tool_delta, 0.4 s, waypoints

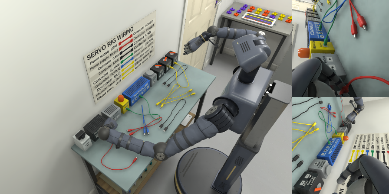R 287 900 1280, -52 75 40, -59 2 -80, 9, tips 15 30 124, 15 64 126, 6 43 74, -10 40 66, -21 38 59. L -236 1129 783, -49 80 35, -61 -2 -79, 1, tips 16 -35 124, 17 -57 125, 7 -45 62, -10 -43 56, -22 -42 51. Base. Camera 1172, 0 73 68, 100 0 0

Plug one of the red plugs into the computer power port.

R500500500500500500501t500500500i500500500m500500500r500500500l500500500 L500500500500500500501t500501500i500498500m500501501r500500500l501500500 B500500500
